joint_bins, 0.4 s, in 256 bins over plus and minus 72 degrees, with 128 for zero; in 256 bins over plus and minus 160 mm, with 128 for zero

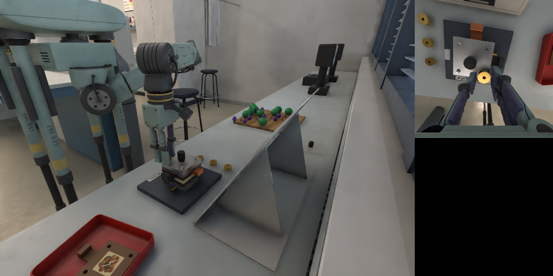R joints -64 109 75 128 66 90 -74, 578 -29 111, 0 0 -100, 13 -99 0, 29. Torso joints 562. Base. Camera 954 -372 386, -52 75 -42, 82 57 -1

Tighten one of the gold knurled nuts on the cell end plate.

128 127 128 128 128 129 40 62 129 128 128 128
